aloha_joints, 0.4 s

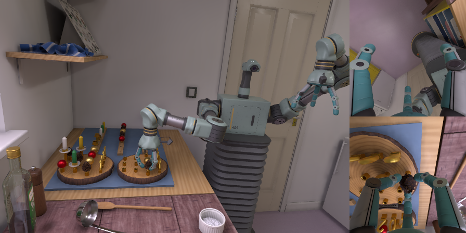R joints 88 -3 80 99 48 124 64, 415 -502 90, 0 0 -100, 92 -39 0, 32, tips 0 -24 146, 21 12 146, -20 12 146. L joints 142 29 -103 82 -100 139 -88, 421 166 418, 0 0 -100, 0 -100 0, 142, tips 0 82 147, 71 -41 147, -71 -41 147. Torso joints 345. Base. Camera 1285 -412 568, -96 1 -27, -1 100 8
[2.476, 0.501, -1.798, 1.438, -1.743, 2.429, -1.529, 1.00, 0.000, 0.082, 0.147, 0.071, -0.041, 0.147, -0.071, -0.041, 0.147, 1.533, -0.057, 1.399, 1.731, 0.832, 2.165, 1.117, 0.23, 0.000, -0.024, 0.146, 0.021, 0.012, 0.146, -0.020, 0.012, 0.146, 0.345, 0.000, 0.000, 0.000]

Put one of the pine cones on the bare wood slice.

[2.476, 0.501, -1.798, 1.438, -1.743, 2.429, -1.529, 1.00, 0.000, 0.082, 0.147, 0.071, -0.041, 0.147, -0.071, -0.041, 0.147, 1.517, -0.057, 1.401, 1.733, 0.848, 2.165, 1.118, 0.28, 0.000, -0.029, 0.147, 0.025, 0.015, 0.147, -0.025, 0.014, 0.147, 0.345, 0.000, 0.000, 0.000]
